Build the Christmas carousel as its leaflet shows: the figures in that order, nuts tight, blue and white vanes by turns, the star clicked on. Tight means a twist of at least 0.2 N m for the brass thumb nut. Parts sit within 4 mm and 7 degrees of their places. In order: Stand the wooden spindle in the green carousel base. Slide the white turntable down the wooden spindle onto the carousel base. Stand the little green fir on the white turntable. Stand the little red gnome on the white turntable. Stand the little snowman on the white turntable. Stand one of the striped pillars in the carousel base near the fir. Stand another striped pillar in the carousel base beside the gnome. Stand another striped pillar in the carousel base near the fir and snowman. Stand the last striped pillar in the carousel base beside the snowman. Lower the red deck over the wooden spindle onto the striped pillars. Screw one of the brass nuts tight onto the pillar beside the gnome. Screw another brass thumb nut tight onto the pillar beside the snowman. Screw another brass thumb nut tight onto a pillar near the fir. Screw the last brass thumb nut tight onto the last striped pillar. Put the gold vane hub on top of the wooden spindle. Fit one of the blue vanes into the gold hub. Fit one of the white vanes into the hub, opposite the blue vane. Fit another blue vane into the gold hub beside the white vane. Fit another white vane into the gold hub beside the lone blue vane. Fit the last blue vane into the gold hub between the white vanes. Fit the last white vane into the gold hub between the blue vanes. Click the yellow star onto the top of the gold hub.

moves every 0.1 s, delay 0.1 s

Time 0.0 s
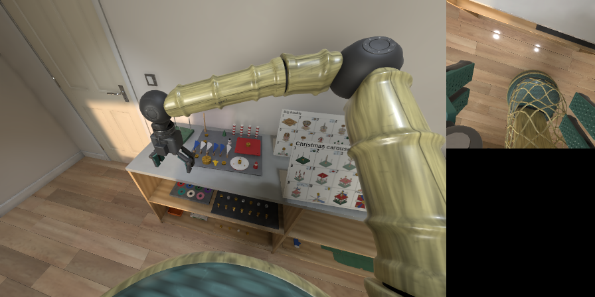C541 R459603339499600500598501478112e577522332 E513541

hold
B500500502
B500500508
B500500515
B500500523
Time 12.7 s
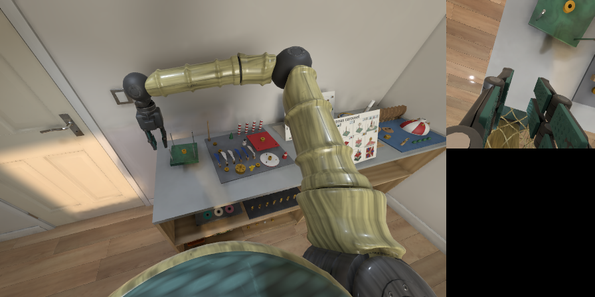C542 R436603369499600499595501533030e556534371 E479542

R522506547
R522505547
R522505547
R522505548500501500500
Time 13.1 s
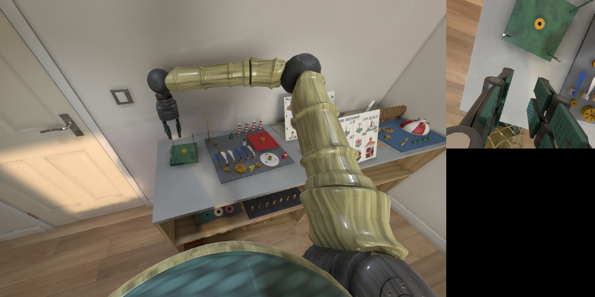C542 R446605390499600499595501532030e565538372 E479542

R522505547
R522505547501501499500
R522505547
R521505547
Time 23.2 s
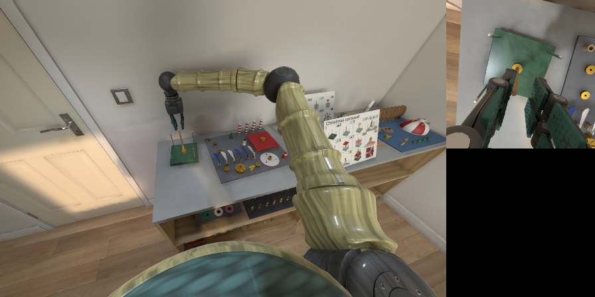C542 R443615420499600501598501519024e553548375 E479542

R548503493506499501500
R551508492507499501500
R551511491507499501500
R551512491506499501500
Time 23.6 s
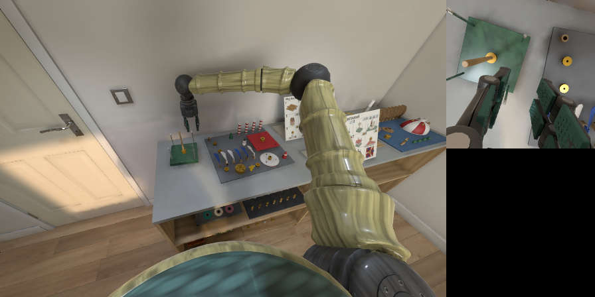C542 R463617417497599512598501521038e575544372 E479542

R551511492506499501500e555508487
R551511492506499501500
R551512491506499501500
R551512491507498501500
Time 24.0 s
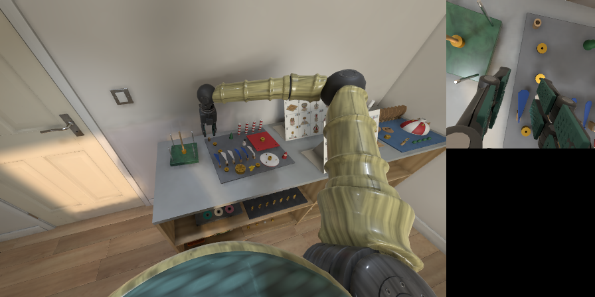C542 R486623413495598522598501522038e599547366 E479542

R550512491507498501500
R550511491506499502500
R551512492506499502500e552518470
R551512492507499501500e552521467
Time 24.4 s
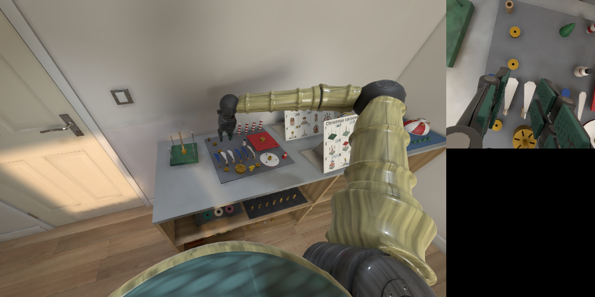C542 R508628410491594532597501524038e623552356 E479542

R551512491507499501500e549520464
R550512491506499501500e548521461
R550512491506499501500e546523458
R551512491507499501500e544525454
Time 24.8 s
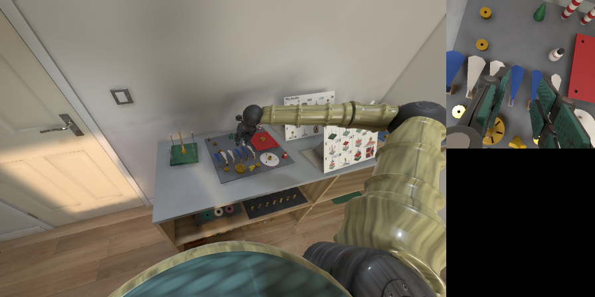C542 R531633406488590541596501526038e645561340 E479542

R551512491507499502500
R550512491507499502500
R549513491507499502500
R548515492506499501500
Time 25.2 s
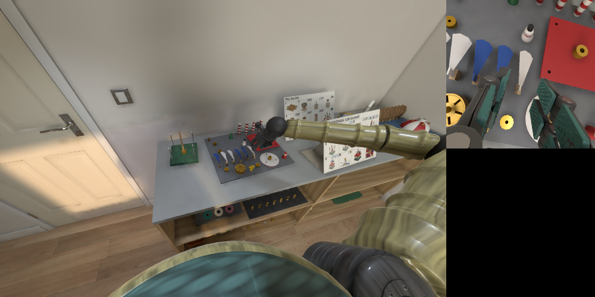C542 R553639402485585550596500528038e664572318 E479542

R546516492506499501500
R540518493505499501500
R531518494504499501500
R520517497503500501500
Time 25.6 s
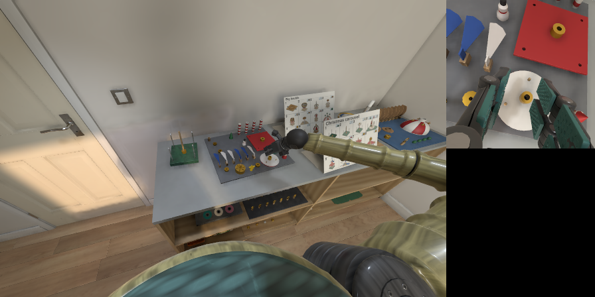C542 R572646399482580557596500530038e675583295 E479542

R509514498
R503509499
R500504500
hold
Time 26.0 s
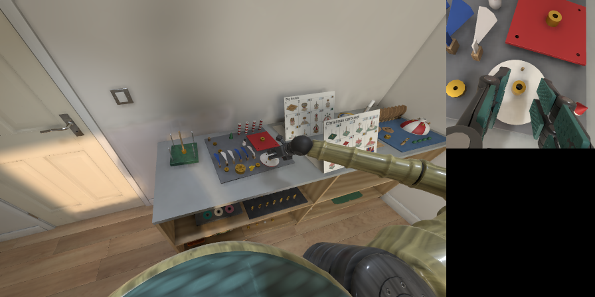C542 R577652399482579559596500530038e677586288 E479542

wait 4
R499499500
hold
hold
hold
R498506506
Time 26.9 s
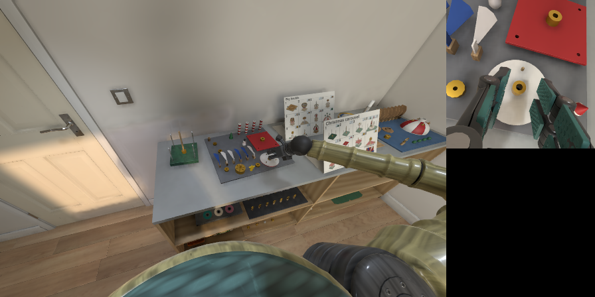C542 R576652399482579559596500529038e677586289 E479542

R496513512501500500500
R495516513
R496515511
R498511508
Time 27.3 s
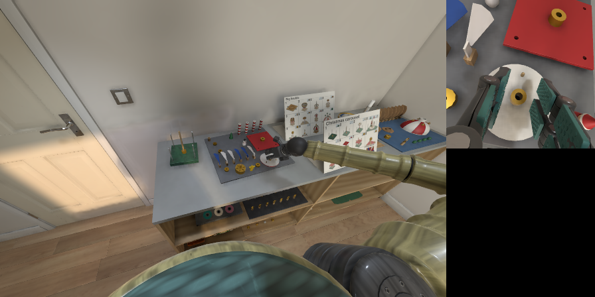C542 R575657404482579559596500529038e675584294 E479542

R498508505
R499504503
hold
hold
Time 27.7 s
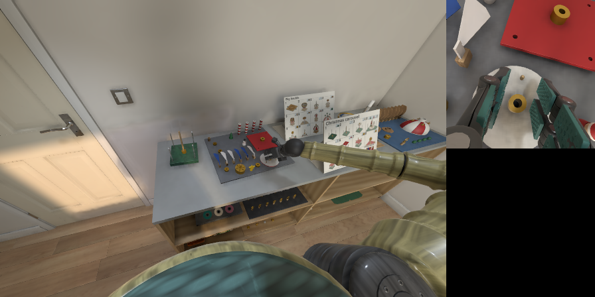C542 R575660406482579559596500529038e674583298 E479542

R499499499500499500476
hold
R499499500500500500500
hold
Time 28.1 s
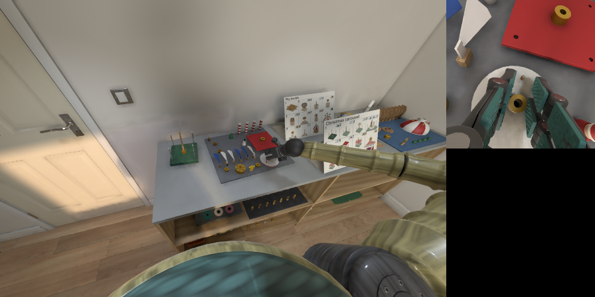C542 R574660406481579559595500530021e674583298 E479542

hold
hold
R500499499500500500491
hold
R499496500
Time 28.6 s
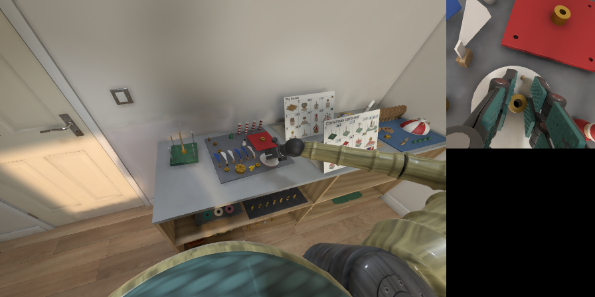C542 R574660406481579559595500530021e674583298 E479542

R496482500
R492468501
R484459502500501500500
R474458504
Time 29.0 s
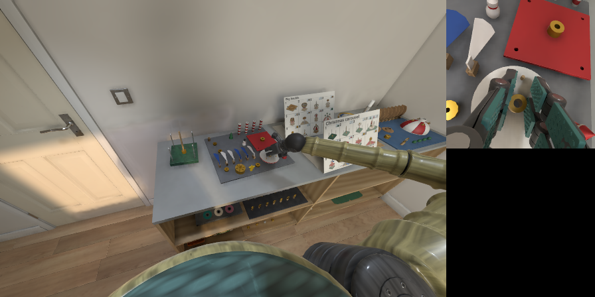C542 R572651406481579559595500530021e674583297 E479542

R464462505500501499500
R457468506
R452474507500501500500
R450479507500502500500e471478547
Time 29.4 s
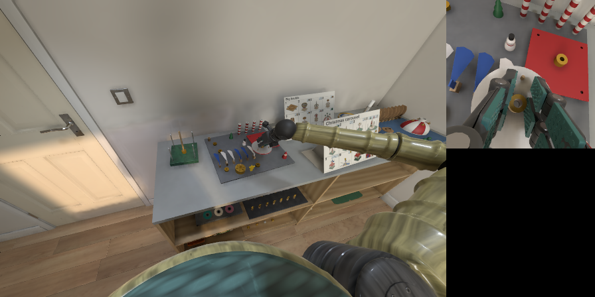C542 R556635408483579559596500528021e669576309 E479542

R449483507
R449486507500501500500
R449485507501501501500
R448485506501501501500
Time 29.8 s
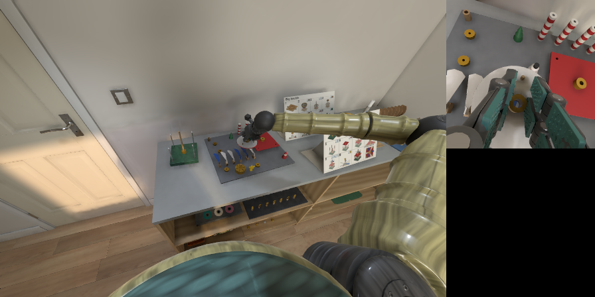C542 R534628412484579559597500526021e655566329 E479542

R448485506500501500500
R448486507500502500500e456481537
R448486507e454483534
R449486506500501500500e453483531
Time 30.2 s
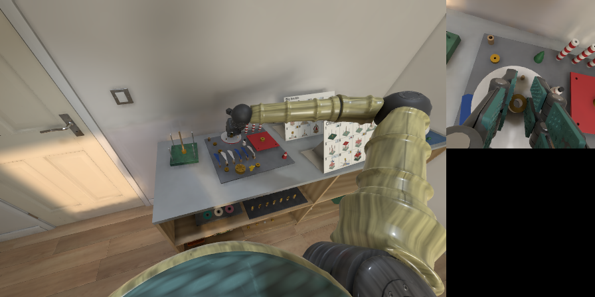C542 R511622414485579560597500524021e636556347 E479542

R448485506500501500500e451484529
R448487506501502500500e452485526
R448487507e451486523
R449487507500501500500e450488521
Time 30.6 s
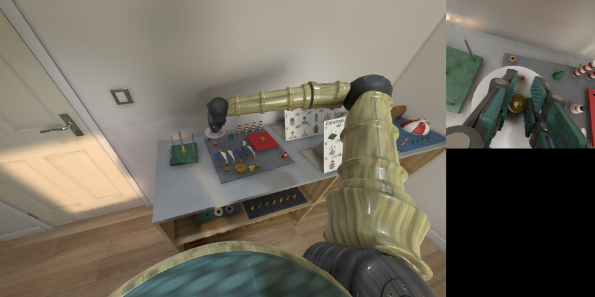C542 R489616417487579560598500521021e615549360 E479542

R450487506500501500500e451490518
R452489506501501500500e453491515
R459492505e459495512
R468495504501501501500e469495508
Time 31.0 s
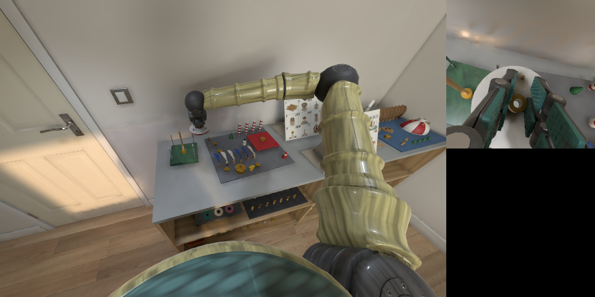C542 R467611420488579560598499520021e593544368 E479542

R479500502e480498505
R489504501e489501503
R496503501500500500500e495503502
R499501500
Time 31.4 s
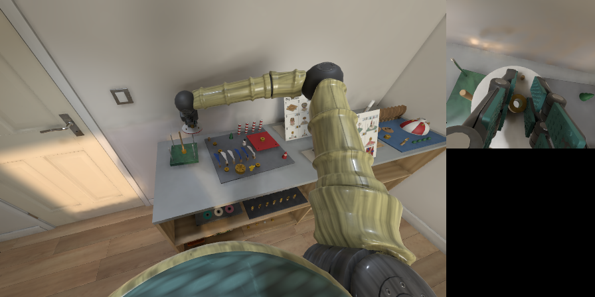C542 R459612421488578561598500519021e583543370 E479542

hold
hold
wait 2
R501500499
hold
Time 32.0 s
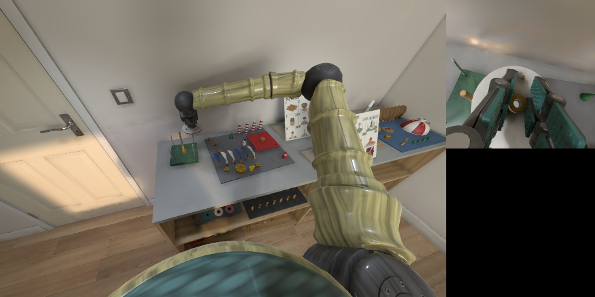C542 R459612421488579561598500519021e583544371 E479542

hold
hold
R489500498
R478500496
R470501494
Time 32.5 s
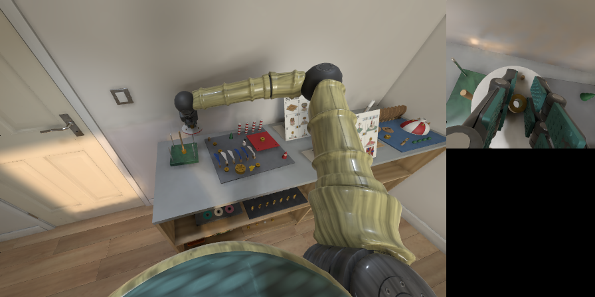C542 R458612421488579561598500519021e581544371 E479542

R469500493
R472500493e474501504
R476500495e479504504
R483503497499499500500e485502502
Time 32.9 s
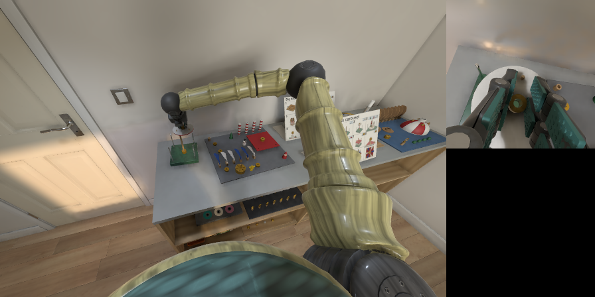C542 R444613418489579561598500519021e567543373 E479542

R491505498e492502501
R497505499500500501500
R499504500
R500505500
